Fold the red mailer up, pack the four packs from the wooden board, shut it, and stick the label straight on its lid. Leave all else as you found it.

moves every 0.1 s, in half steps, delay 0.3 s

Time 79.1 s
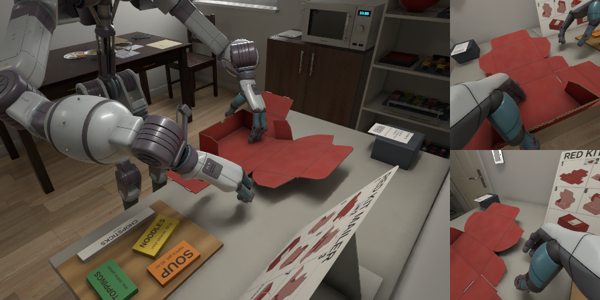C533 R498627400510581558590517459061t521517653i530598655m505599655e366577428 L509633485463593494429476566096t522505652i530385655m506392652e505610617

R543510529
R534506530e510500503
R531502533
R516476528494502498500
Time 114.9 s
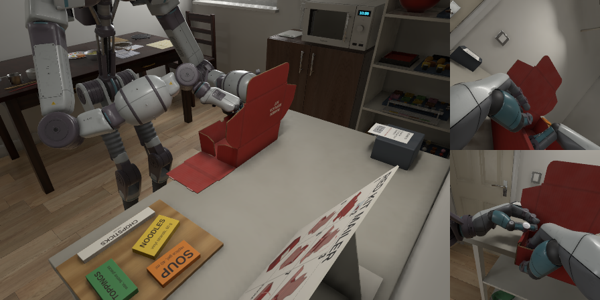C533 R508635501539590519573482434000t522549653i531567654m506567653e363622467 L526619489437512423428528564009t526456653i530427654m506426654e466634629

Rt504526489i500480491m501493497 Lt489504500m499503499
Lt486506501
L503528497501500504500t484506501m499504499
Rt503526489 Lt483507501
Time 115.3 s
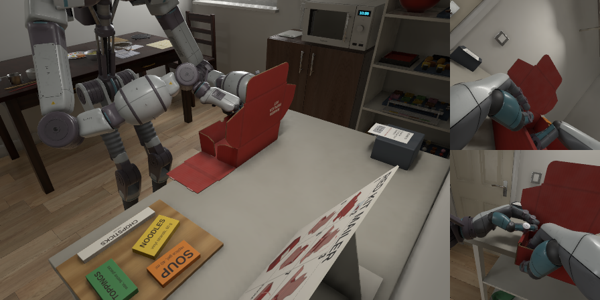C533 R508635501539590518573482434000t521550653i528568654m506568654e363622467 L526620489437512424429529564007t529453652i530427654m507425655e465634629

Lt481507500m498505499
Lt480507499
L501532498t479507499m498505498
L501538498t478506499m498505498
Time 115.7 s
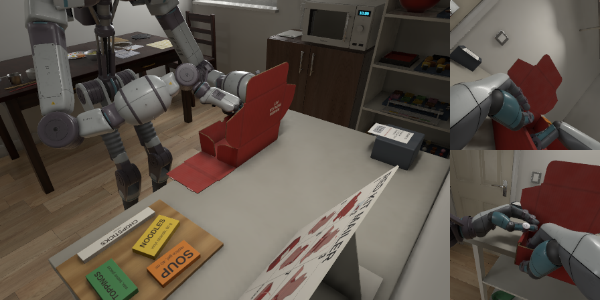C533 R508635501539590518573482434000t522550653i531567655m506567653e363622467 L526620489436512424429529564009t529455654i530427654m507425655e466634629

L501542498t477507499
Lt476507498m498505498
Lt475508498
Lt474508497m499506497
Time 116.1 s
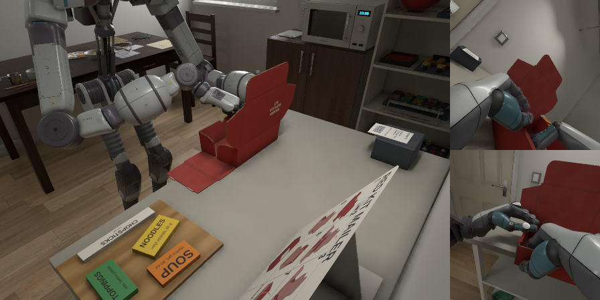C533 R508635501539590518573482434000t522550653i531567655m506568653e363622467 L526620489436512424429529564009t528455653i530427654m506426655e466634629

Lt473509498
Lt472509498m499506498
R505504497 Lt471510498m499506498
Lt471510498
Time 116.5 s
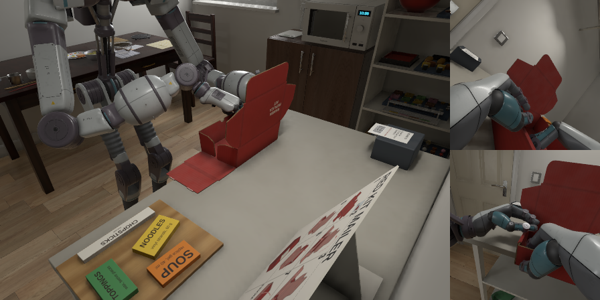C533 R508635501539590518573482434000t522550653i531567655m506568653e363622467 L526620489436513424429529564008t527454652i530427654m506426654e466634629

R505504497 Lt471511498
Lt470511497
L503544499t470511497
Lt470511497m499506498
hold
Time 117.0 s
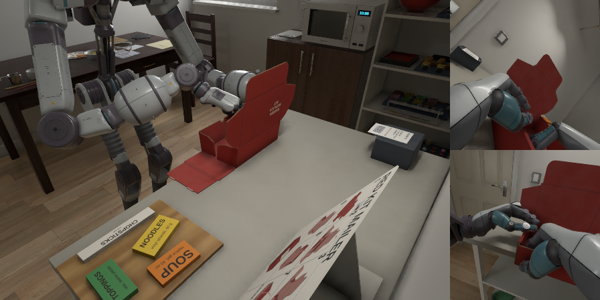C533 R508635501539590518573482434000t522550653i531567654m506567653e363622467 L526619489436513424429528564009t526456653i530427654m506426654e466634629

Lt469512497m499506498
hold
Rt502517494i498487495m500496499 Lt469512497
Rt500504499i500497499m500499500 Lt469512496
R506506496t500499500i500501500m500501500 Lt468512496
R506506496
Ri500501500m500501500
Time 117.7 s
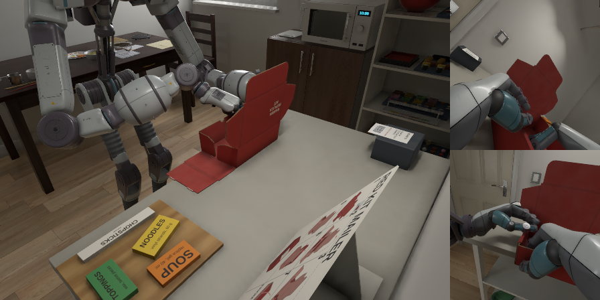C533 R508635501539590519573482434000t522549653i530568655m506568654e363622467 L526619489436513424429528564009t525457653i530427654m505427654e467633629

Rt500499500m500501500 Lt468512496m500505499
Rt500497500i500503500m500504500 Lt467512496
Rt500491499i500508499m500510500 Lt467513496m501505499
Rt499488500i499512499m500515501
Rt499487500i499512500m500517501
